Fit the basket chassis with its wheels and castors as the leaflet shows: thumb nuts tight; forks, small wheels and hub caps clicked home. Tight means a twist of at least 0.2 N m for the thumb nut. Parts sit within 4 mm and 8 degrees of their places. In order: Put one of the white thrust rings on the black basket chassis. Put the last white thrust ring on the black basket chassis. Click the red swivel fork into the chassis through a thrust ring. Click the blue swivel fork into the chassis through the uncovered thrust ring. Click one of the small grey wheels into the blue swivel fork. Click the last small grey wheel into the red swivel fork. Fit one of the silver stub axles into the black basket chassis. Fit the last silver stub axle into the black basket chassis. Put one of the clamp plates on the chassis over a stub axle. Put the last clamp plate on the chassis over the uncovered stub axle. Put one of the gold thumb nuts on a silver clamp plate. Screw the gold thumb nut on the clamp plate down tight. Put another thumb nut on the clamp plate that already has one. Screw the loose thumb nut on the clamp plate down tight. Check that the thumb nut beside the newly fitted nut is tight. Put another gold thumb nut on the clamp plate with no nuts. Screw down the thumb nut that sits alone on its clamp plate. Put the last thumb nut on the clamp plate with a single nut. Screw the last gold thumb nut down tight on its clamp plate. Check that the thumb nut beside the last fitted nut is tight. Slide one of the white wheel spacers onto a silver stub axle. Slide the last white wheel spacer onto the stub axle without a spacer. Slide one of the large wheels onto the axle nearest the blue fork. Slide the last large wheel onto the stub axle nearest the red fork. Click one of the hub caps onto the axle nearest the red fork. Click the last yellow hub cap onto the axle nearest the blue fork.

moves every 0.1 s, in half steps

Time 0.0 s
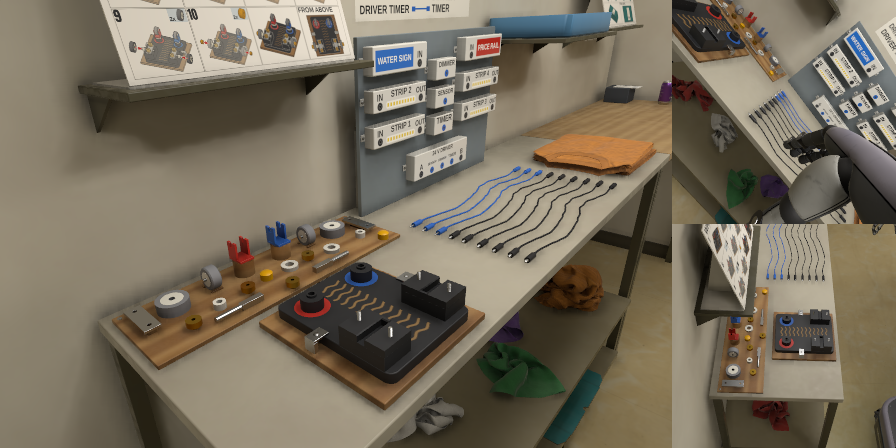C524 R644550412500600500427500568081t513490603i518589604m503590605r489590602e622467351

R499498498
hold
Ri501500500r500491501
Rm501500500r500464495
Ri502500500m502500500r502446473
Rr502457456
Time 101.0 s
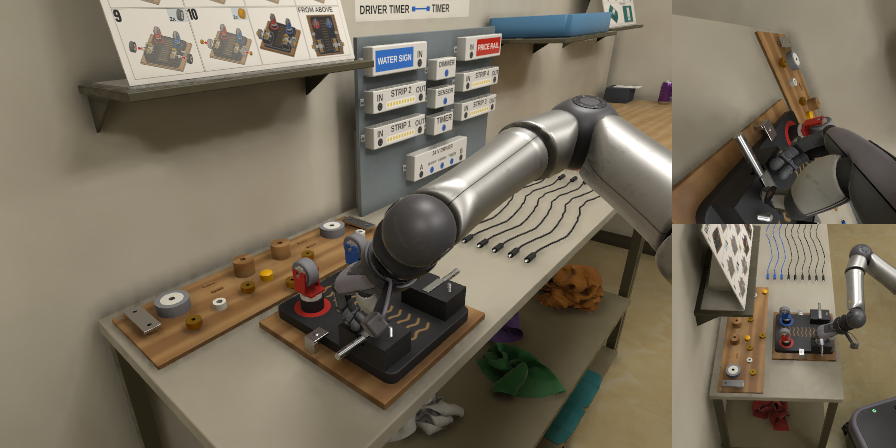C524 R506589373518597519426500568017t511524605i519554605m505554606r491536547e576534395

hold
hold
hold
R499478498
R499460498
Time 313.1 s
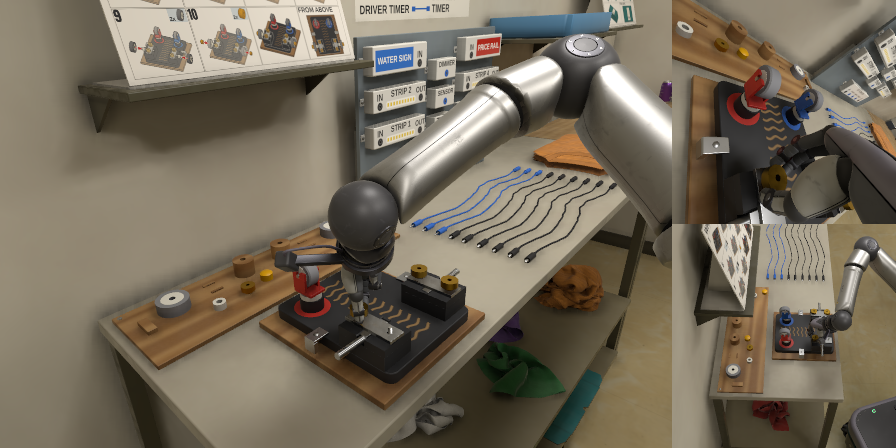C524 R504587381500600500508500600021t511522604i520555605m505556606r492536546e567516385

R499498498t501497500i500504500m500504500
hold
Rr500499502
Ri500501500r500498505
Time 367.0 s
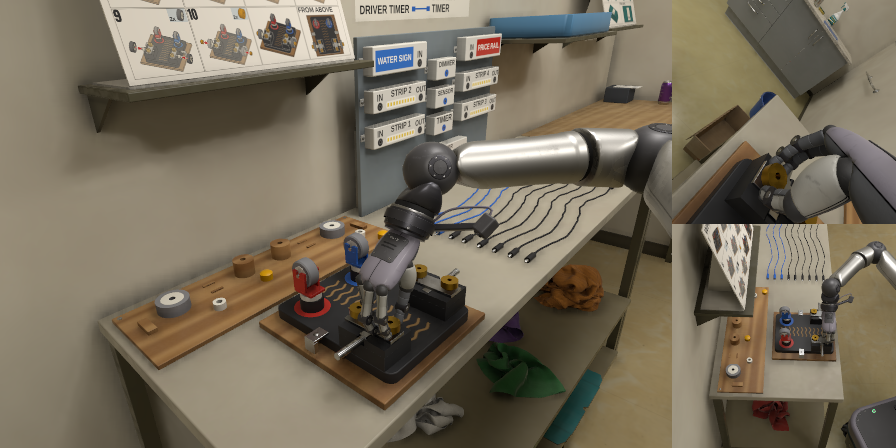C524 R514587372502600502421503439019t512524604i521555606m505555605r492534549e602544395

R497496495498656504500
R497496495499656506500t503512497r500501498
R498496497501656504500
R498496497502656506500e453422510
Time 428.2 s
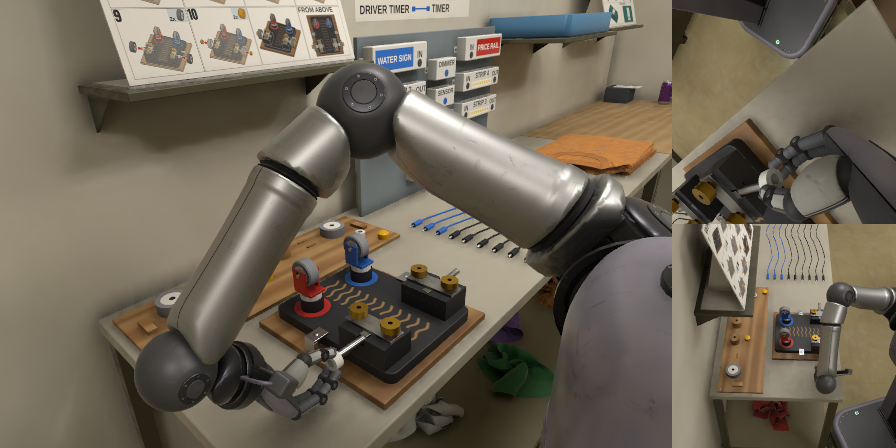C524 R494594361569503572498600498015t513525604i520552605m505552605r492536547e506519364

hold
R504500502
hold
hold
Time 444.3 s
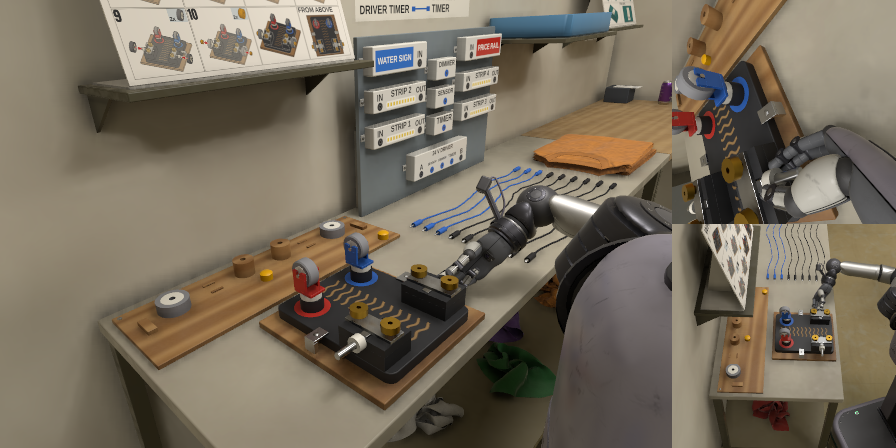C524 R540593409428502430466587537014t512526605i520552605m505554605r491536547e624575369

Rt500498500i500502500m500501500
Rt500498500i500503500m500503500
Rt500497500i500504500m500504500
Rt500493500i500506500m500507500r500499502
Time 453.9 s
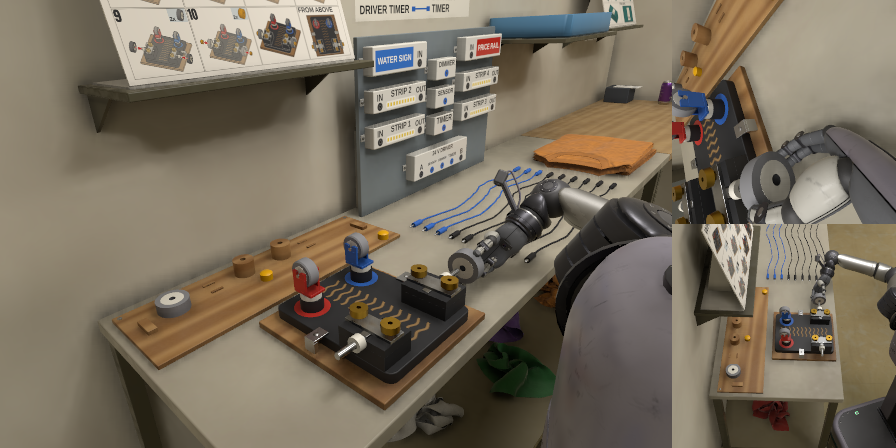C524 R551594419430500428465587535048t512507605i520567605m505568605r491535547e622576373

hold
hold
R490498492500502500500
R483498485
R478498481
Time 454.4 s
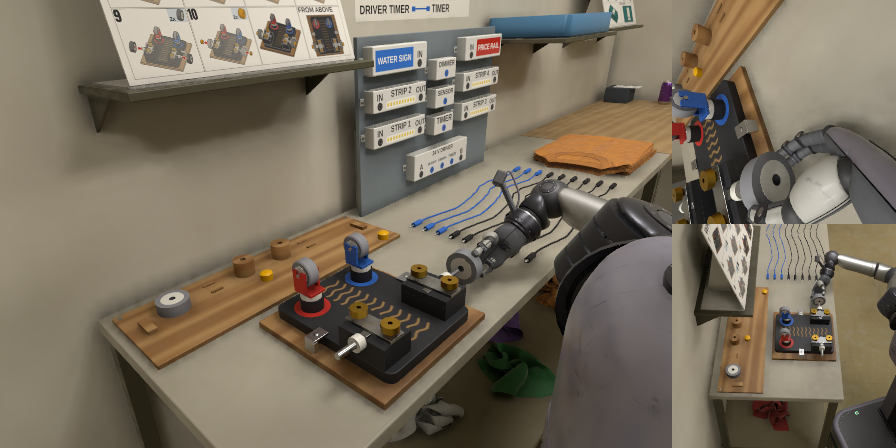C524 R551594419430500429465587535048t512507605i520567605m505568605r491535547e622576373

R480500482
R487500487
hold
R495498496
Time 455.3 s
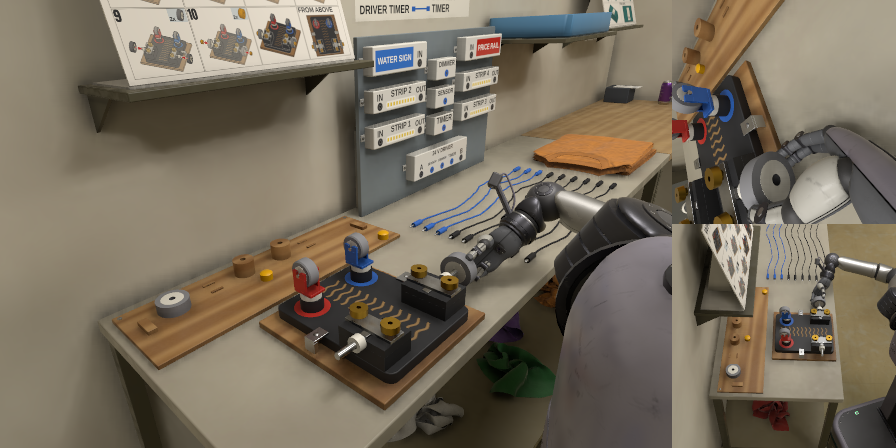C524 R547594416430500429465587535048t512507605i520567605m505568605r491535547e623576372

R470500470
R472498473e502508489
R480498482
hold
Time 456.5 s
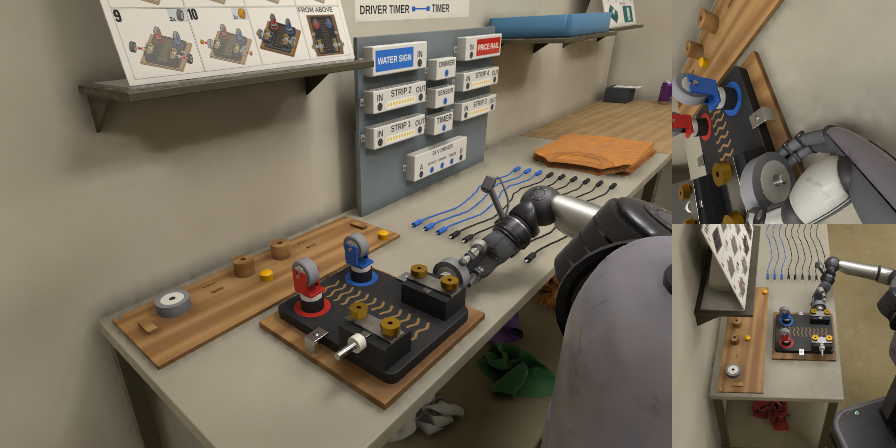C524 R543594412430500429465587535053t512504605i520569605m505570605r491535547e623577370

Rt500496500i500507500m500507500r500499502
Rt501498500r500499504
Rt501500500r500499505
R511498512i500501500r500499505
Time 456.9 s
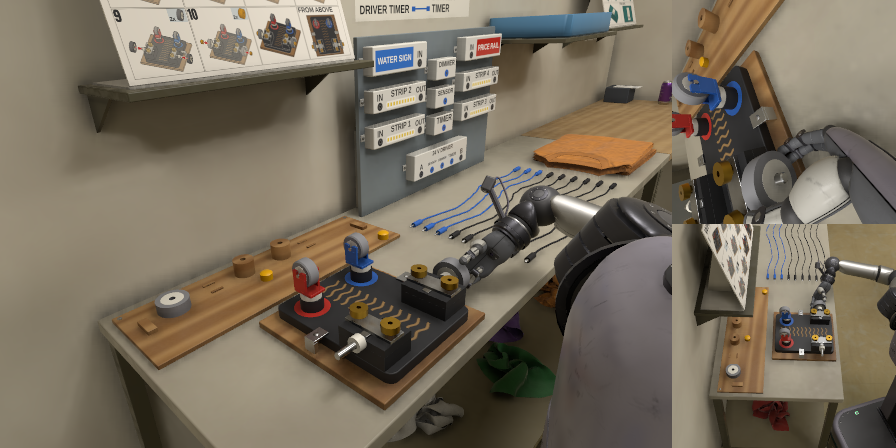C524 R543594412430500429465587535062t512501605i520576605m505576605r491534550e623577370

R529498536r501500504
R521490556509494499500
R481476564523486499500
R426458562539476497500r500500501e451474591
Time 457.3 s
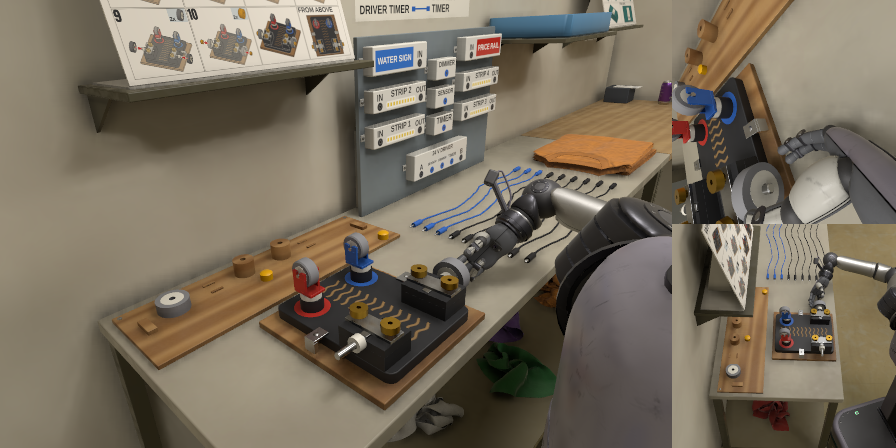C524 R546593419431503427464585538062t513502605i520576605m505576605r492534555e621575375

R379446556550468495500e431460612
R351438551559462494500i500501500e414446622
R338434547562460494500
R333434543564460495500t500499500m500501500
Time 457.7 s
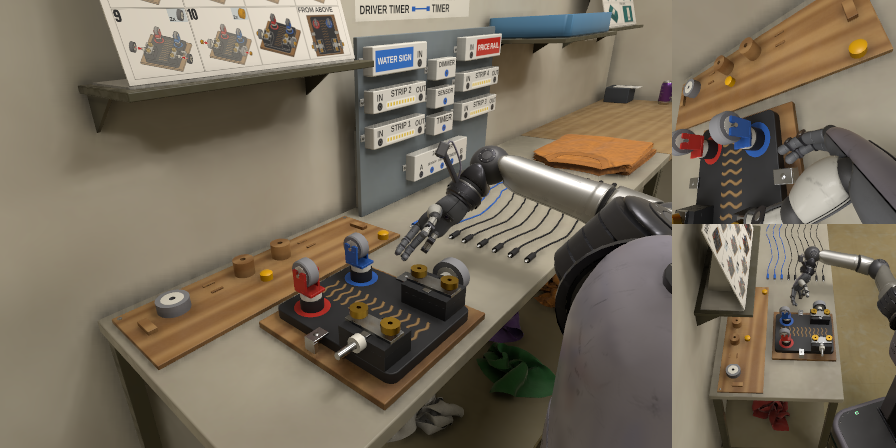C524 R530586426444523420458575551062t513502605i520577605m505576605r492534555e609568393

R331440535564460495500
R329448527564462495500
R329458515564462495500
R331468504564460495500i500501500m500501500
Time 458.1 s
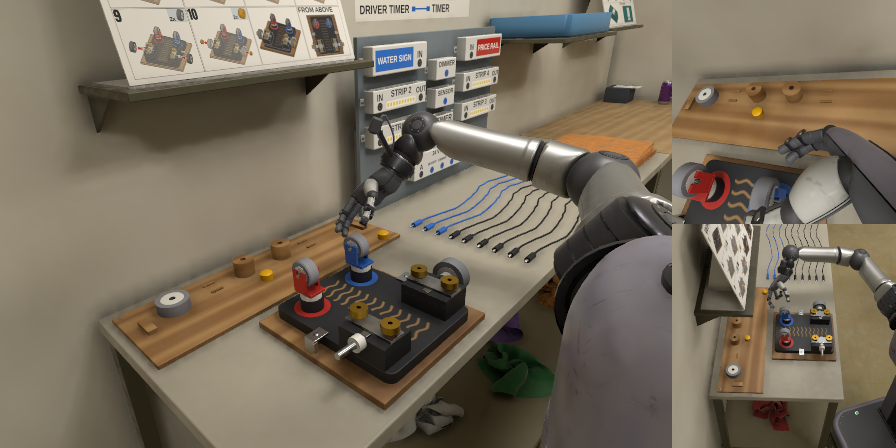C524 R501578432465554424446554564064t513501605i520577605m505577605r492534555e590553407

R332480491564460495500
R331492479564460495500t500499500
R332504467564460495500
R331516455564460495500i500501500
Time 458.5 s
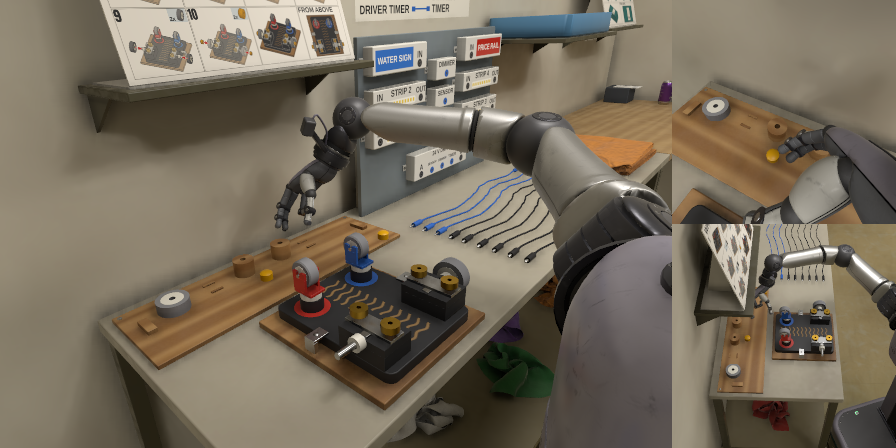C524 R476576431482579441432534565065t513500605i520578605m505578605r492534555e568540410

R334526444564460495500
R332534435564460495500
R333540430564460495500e348480458
R337544427563460496500t500499500m500501500
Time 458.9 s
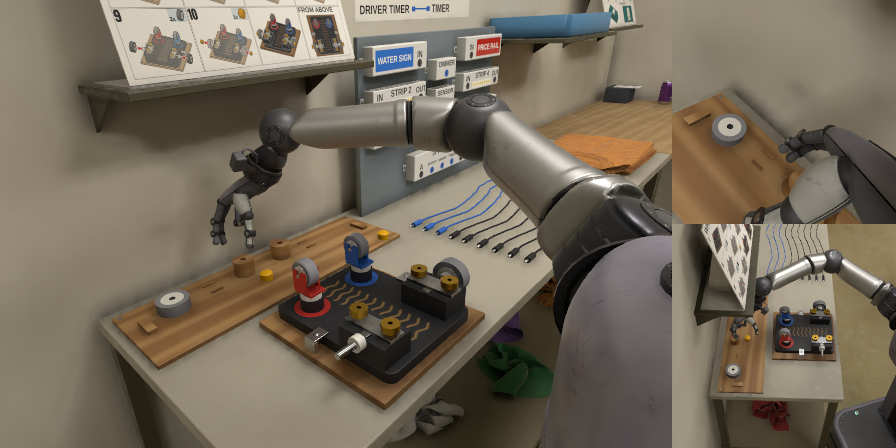C524 R450581423495595468419515557066t513500605i520579605m505578605r492534555e545533406

R342546428560460496500
R368552437551466497500
R409560455535478498500
R450556473520488501500
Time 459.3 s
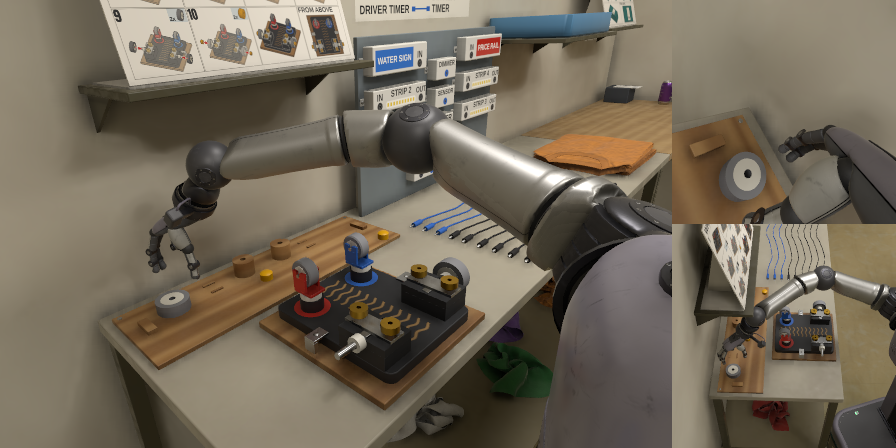C524 R429589414500600495410502543067t513499605i520579605m505579605r492534555e524535397

R479540487510494500500
hold
hold
R501500497
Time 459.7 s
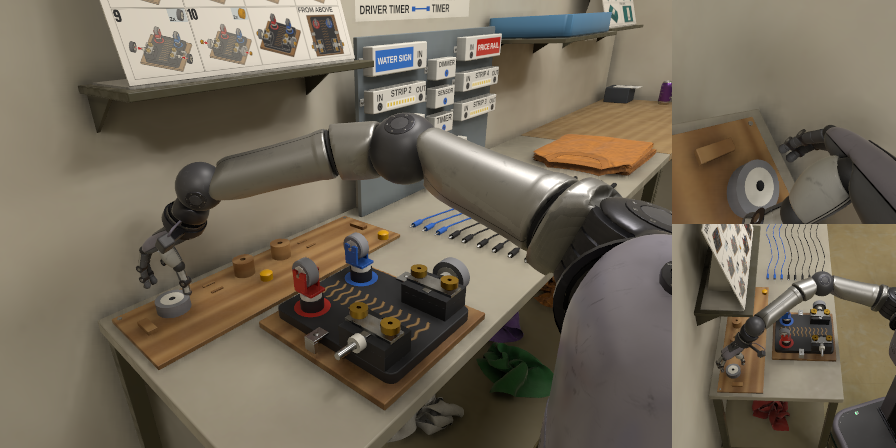C524 R426594413500600500409501541067t513499605i520579605m505579605r492534555e521537395

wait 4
R502496496
hold
R503496498
hold
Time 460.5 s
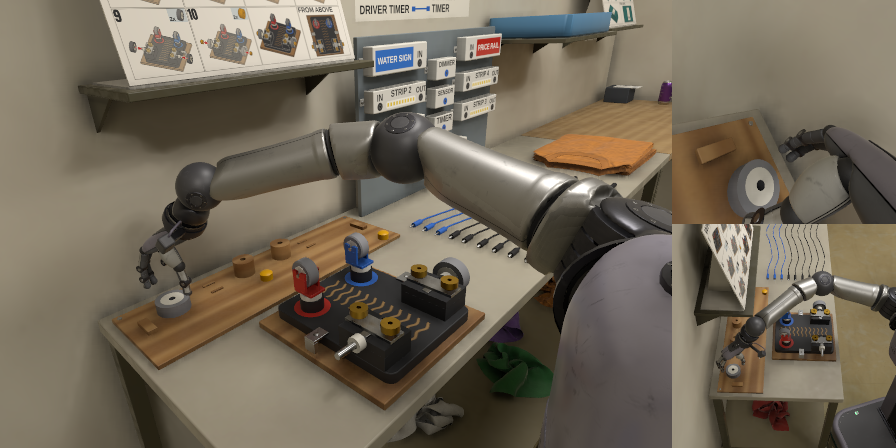C524 R426594413500600500409500541067t513499605i520579605m505579605r492534555e521537395

hold
hold
R503512498
R503526498501502502500
R503538498
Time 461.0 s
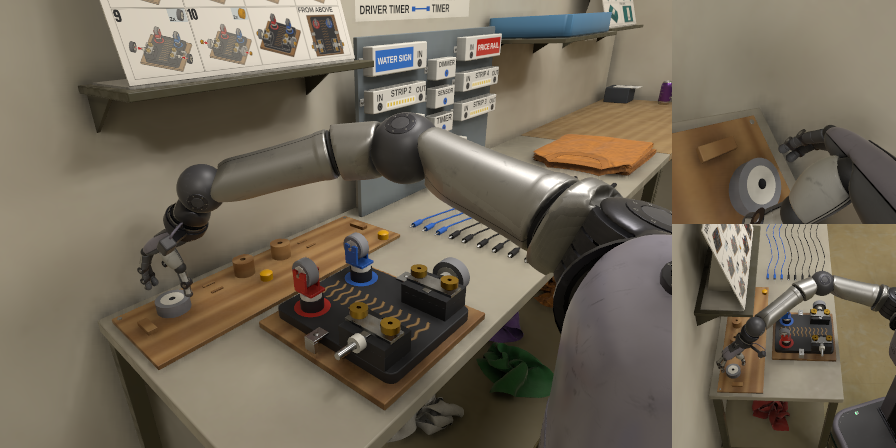C524 R427596413500600500409500541067t513499605i520579605m505579605r492534555e521537395

R502540499
R501528497
R501516497
hold
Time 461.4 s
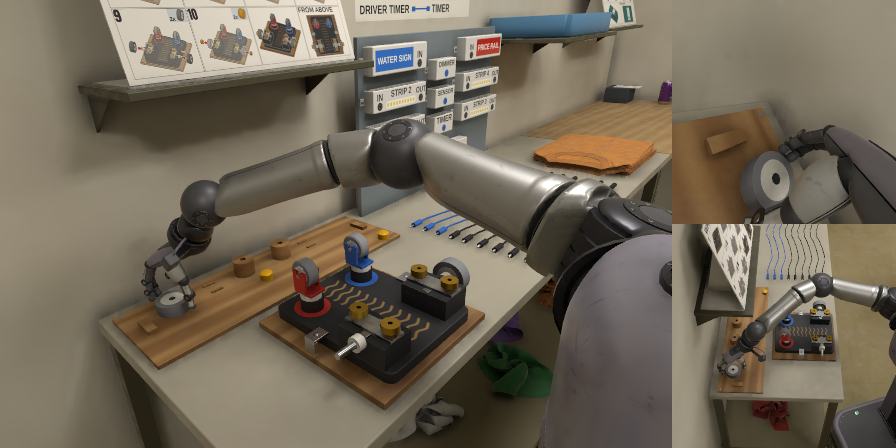C524 R427601413500600500409500542067t513499605i520579605m505579605r492534555e521539395

Rt500504500i500496500m500496500
Rt500505500m500495500
Rt500505500i500496500m500495500
Rt500505500i500496500m500495500
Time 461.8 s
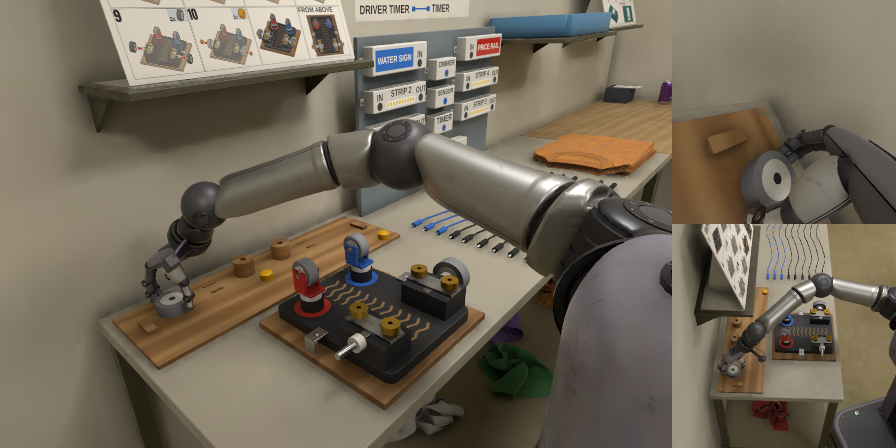C524 R427601413500600500409500542059t513503605i520575605m505574605r492534555e521539395

Rt500505500i500496500m500495500
Rt500505500i500496500m500495500
Rt500504500i500495500m500498500
Rt500499500m501500500
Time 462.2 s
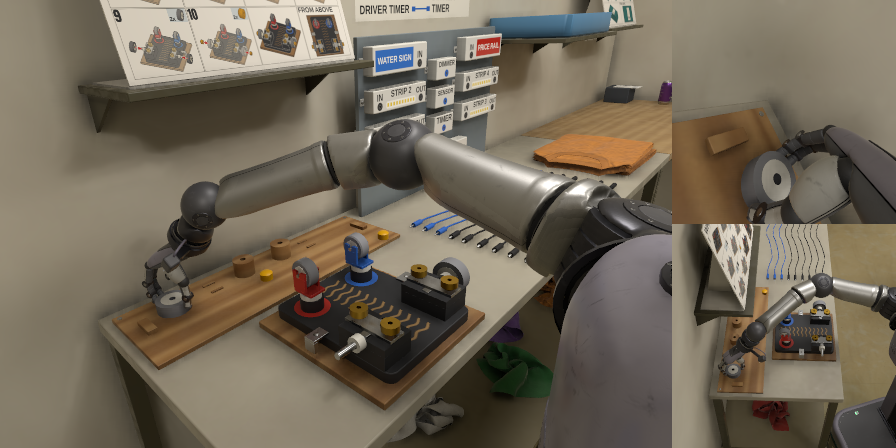C524 R427601413500600500409500542051t513507605i520570605m505571605r492534555e521539395

Rt500504500i500499500m500498500
Rt501514499i499495500m500493499r500500498
Rt501524497i499491499m500489498
Rt502526496i499488499m500488497r500500497
Rt501525495i499487498m500486496
Rm500486497r500500498
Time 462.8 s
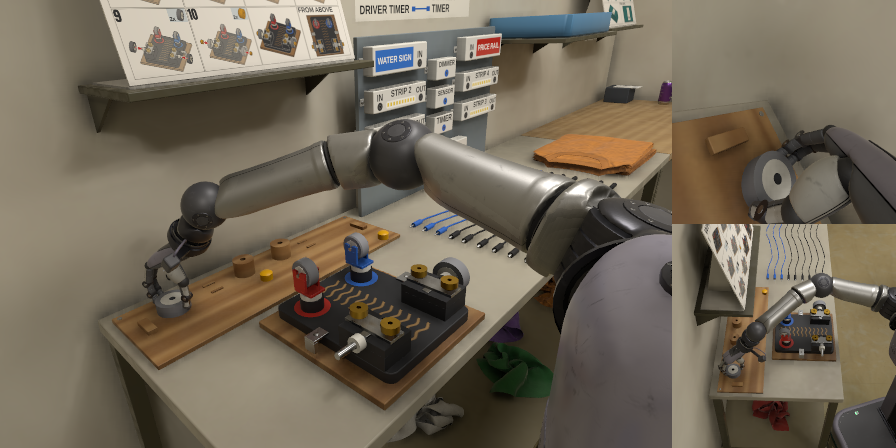C524 R427601413500600500409500542048t513509605i520569605m505570605r492534553e521539395

Rt501525495r500500498
Rr500500498
hold
Rt502526495r500500498
hold
R502492496502498499500
R512470485503496493500r500501498e509488503
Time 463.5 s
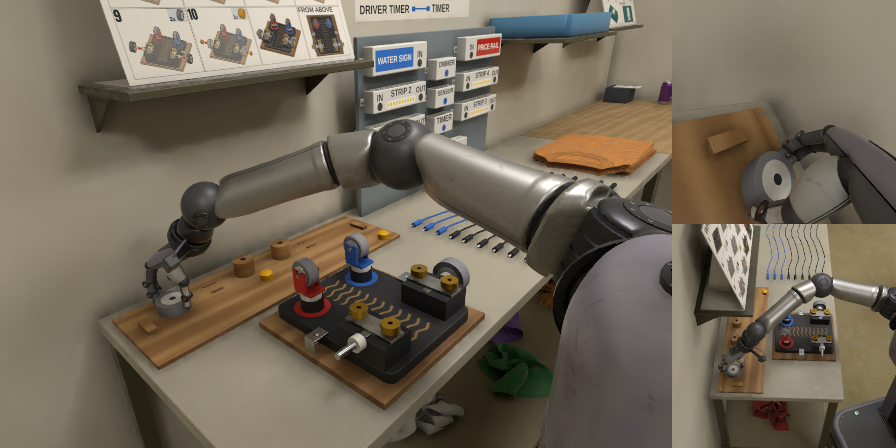C524 R427601413500600500409500542048t513509604i520569605m505570605r492534549e521539395

R525444469504492485500
R552434438509486470500
R578436408515478454500
R597446386518472444500r499501499e517428486
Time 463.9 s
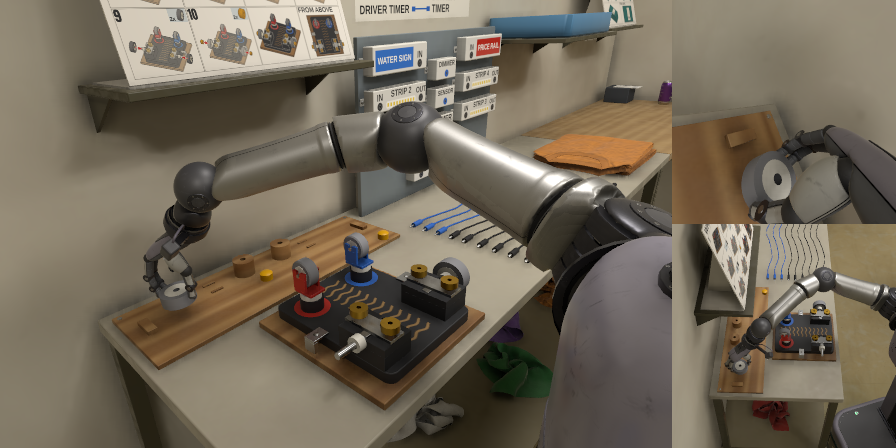C524 R431594408509600503408507538048t513509604i520569605m505570605r492535547e524532395

R604452376520470438500e509432477
R607458374520470433500e499440470
R609462375520468430500e487446460
R607472376523466427500e475454449
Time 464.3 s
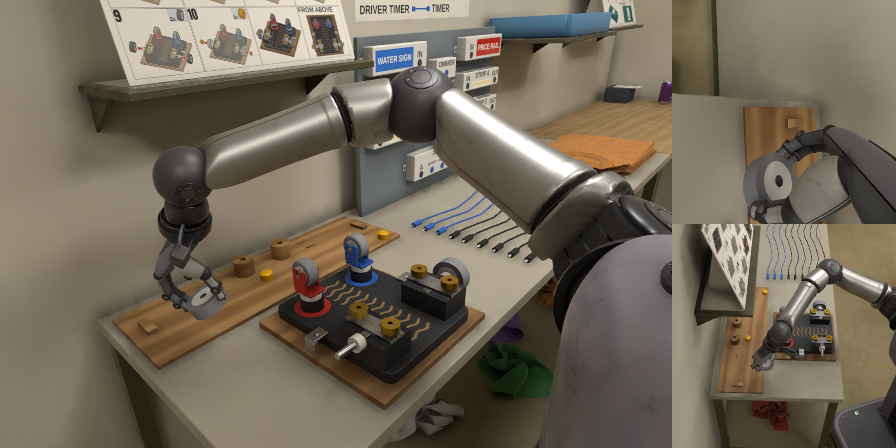C524 R450586388542589519410537524047t513509604i520568605m505570605r491536547e525522391

R606482379524464425500e465462442
R603496384525462420500e449476433
R600510388526462417500e438490426
R597530393529460410500e424512416
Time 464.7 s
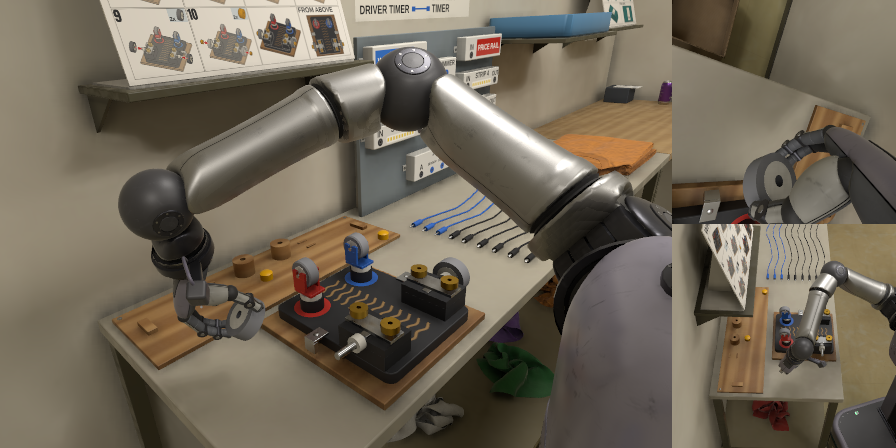C524 R467584371567562541428568515047t513509604i520568605m505570605r491536546e519517382

R594548400530456405500e414524399
R591560409530456405500e412528378
R588562423527458409500e424524368
R580548458520470433500e452508395
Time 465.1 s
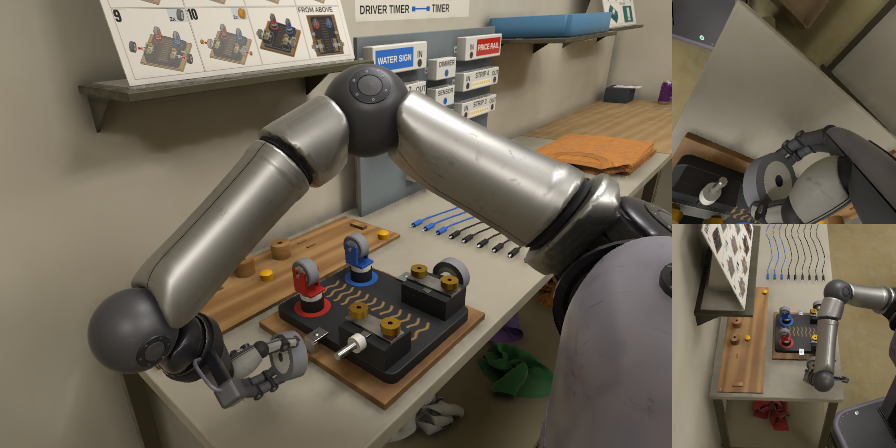C524 R480589359575523562460590514047t513509604i520568605m505570605r491536546e506520365

R568530490512480458500
R547514509
R527506511503496491500
hold
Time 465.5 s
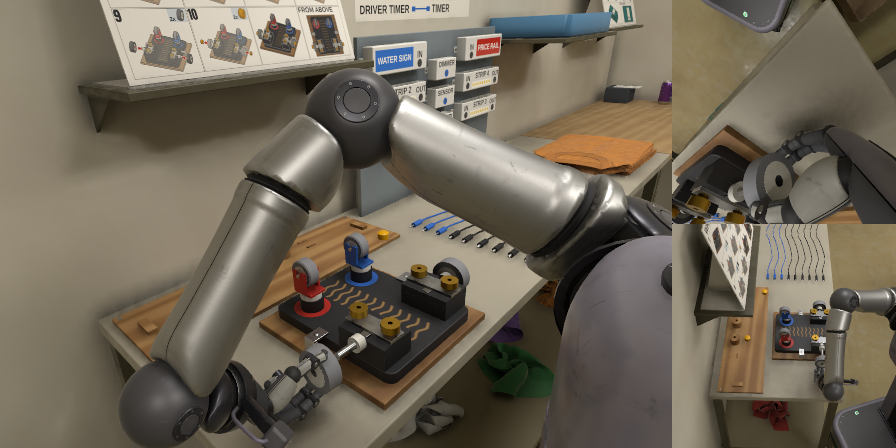C524 R490594357570501571481596518047t513509604i520568605m505570605r491536546e504520358

hold
R502498499
R502498499
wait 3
R500500500
hold
hold
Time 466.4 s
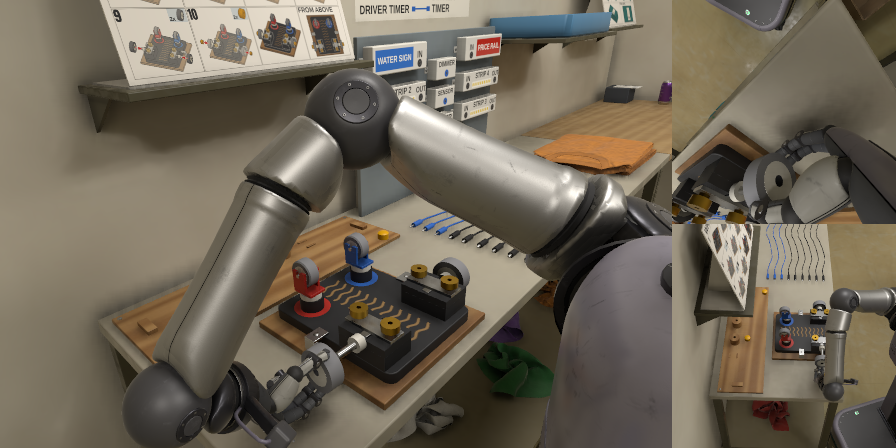C524 R491594357570499571482597519047t513509604i520568605m505570605r491536546e504520358

R511500505498496501500
R520500511498492501500
R525498515
R522498514500494500500
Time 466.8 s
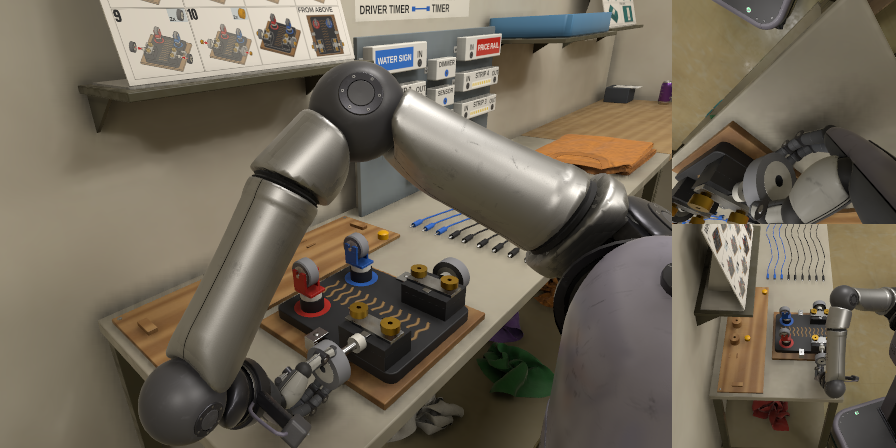C524 R493594359568500574481597517047t513509604i520568605m505570605r491536546e505518359

R514498510
hold
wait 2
R505500504
R505502504
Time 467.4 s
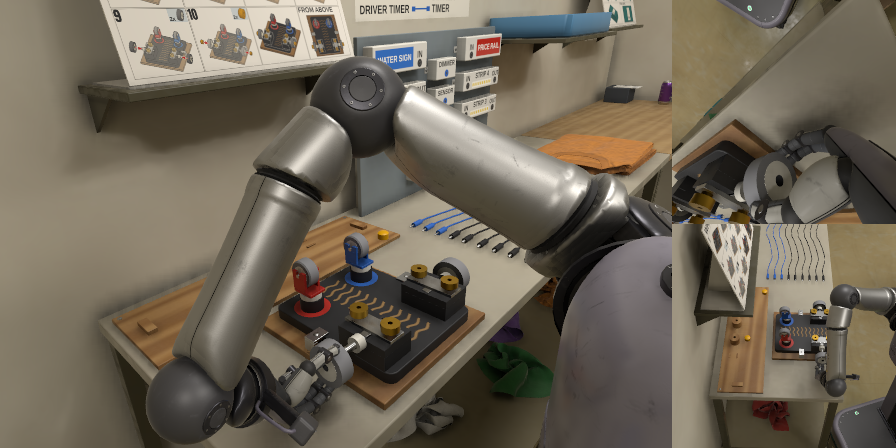C524 R494594360567500574481597517047t513509604i520568605m505570605r491536546e505517359

R507502503
R507500503
R507498503
R507496503
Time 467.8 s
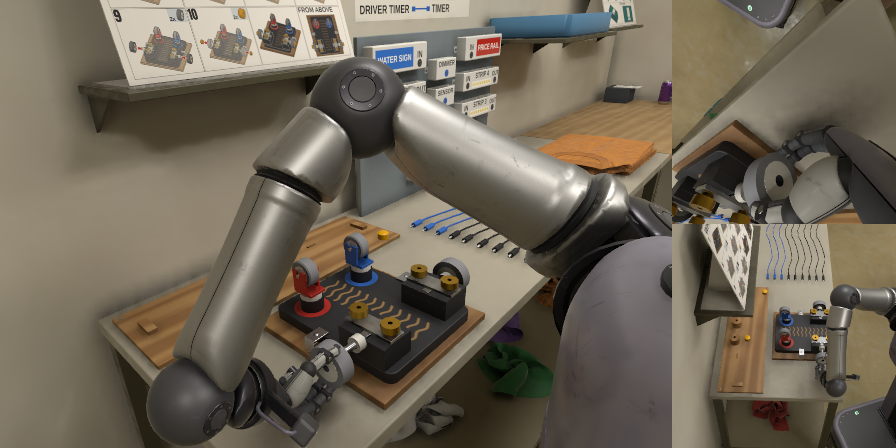C524 R494594359567500574481597517047t513509604i520568605m505570605r491536546e505517359

R505494504
hold
R503496505
R502498506
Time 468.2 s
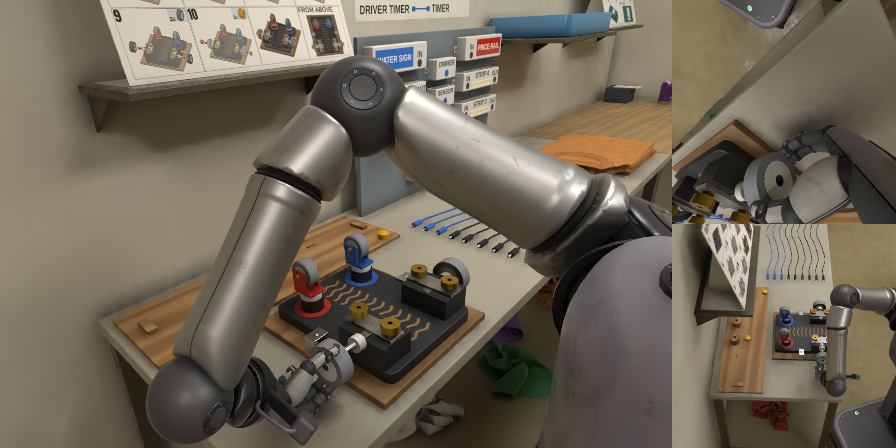C524 R494594360567500574481597517047t513510604i520568605m505570605r491536546e506517359

hold
R503502505
R505502504
R507502503
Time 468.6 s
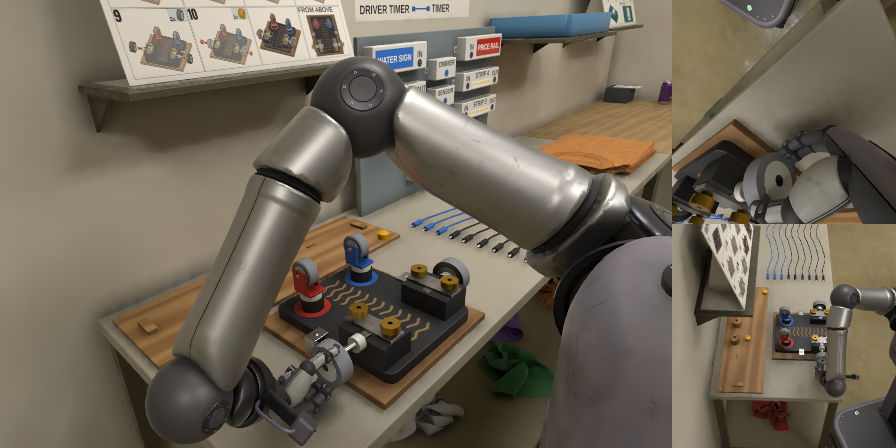C524 R494594360567500574481597517047t513509604i520568605m505570605r491536546e505517359

hold
R508498504
hold
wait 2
R505502504
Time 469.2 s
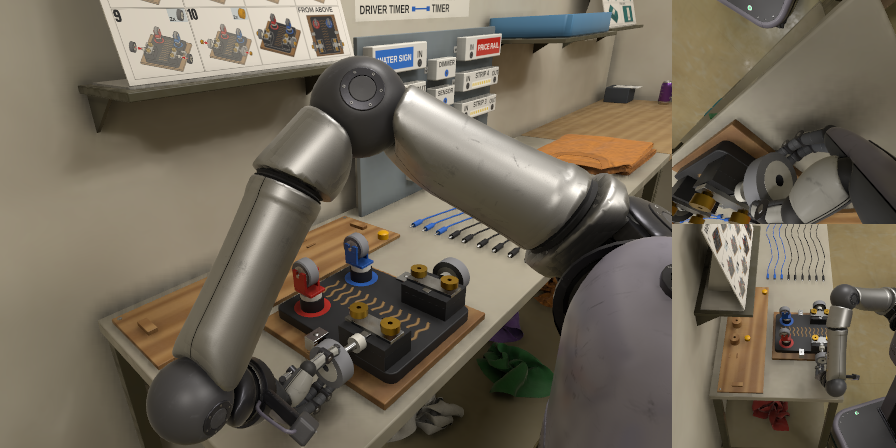C524 R494594360567500574481597517047t513509604i520568605m505570605r491536546e505517359

R505504504
R507504503
R508502502
R507498500
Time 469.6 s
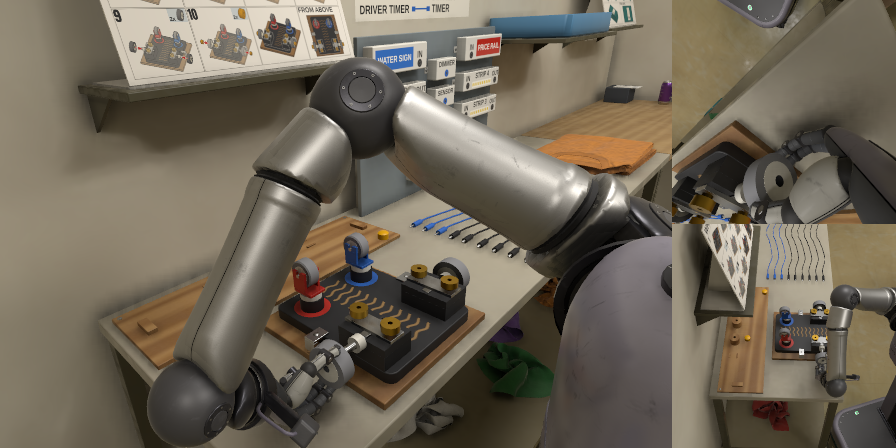C524 R494595359567500574481597517047t513509604i520568605m505569605r491536546e505517359

R507496500
R507494503
R505492504
R503492505
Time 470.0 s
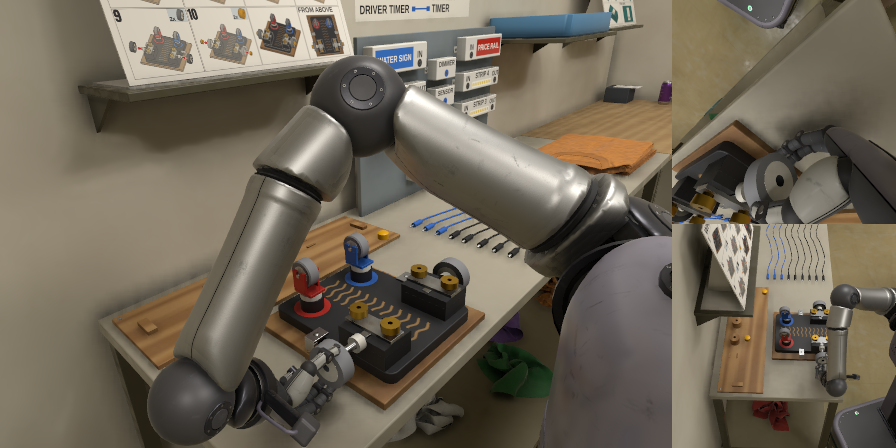C524 R494594359567500574481597517047t512509604i520568605m505570605r491536546e505517359

R503492505
R502494506
R502496506
R500502507
